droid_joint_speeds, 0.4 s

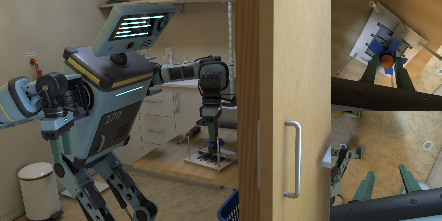R joints 127 103 -72 129 105 -109 5, 290 -473 172, 0 0 -100, 39 -92 0, 50. L joints 128 14 -93 84 -83 89 -98, 534 25 97, 0 1 -100, 21 -98 -1, 33. Torso joints 357. Base. Camera 1098 -1105 542, -54 80 -26, 83 55 -7

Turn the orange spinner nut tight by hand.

[-0.01, 0.00, -0.01, 0.00, -0.01, 0.01, 0.00, 0.54, 0.06, -0.01, -0.10, 0.00, 0.07, -0.08, 2.13, 0.70, 0.005, 0.000, 0.000, 0.000]
